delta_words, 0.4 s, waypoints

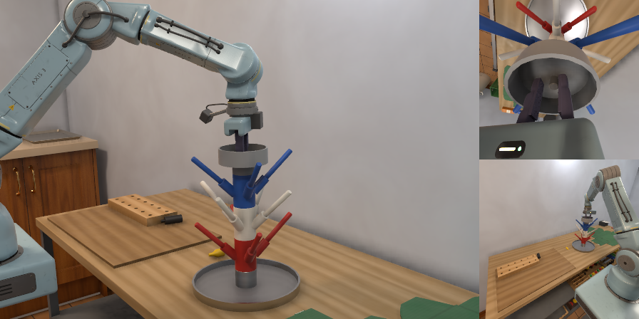R 4 211 1115, 1 100 0, 25 0 97, 25. Base. Camera 521, 0 20 98, 100 3 0

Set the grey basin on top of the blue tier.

R up 13 away 2 tipaway 0 open 1 B500500500
